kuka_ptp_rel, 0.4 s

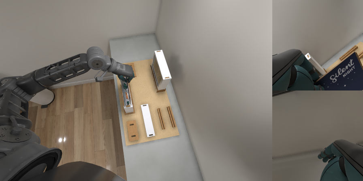R joints 100 3 0 118 0 -71 1, 303 -250 1199, 93 -5 36, -36 0 93, 96, tips 15 -12 123, 21 106 124, 4 106 125, -13 107 122. L joints 15 61 -26 123 74 -59 -18, 439 210 336, 2 -5 -100, -54 84 -5, 0, tips 15 -39 124, 20 -52 126, 5 -52 125, -12 -51 122. Torso joints 706. Base. Head 29 68. Camera 209 27 914, 32 18 -93, 48 -88 0

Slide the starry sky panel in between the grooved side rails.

L: PTP_REL {A1 -0.42, A2 -0.67, A3 -0.53, A4 -0.71, A5 -0.68, A6 0.77, A7 -0.59}
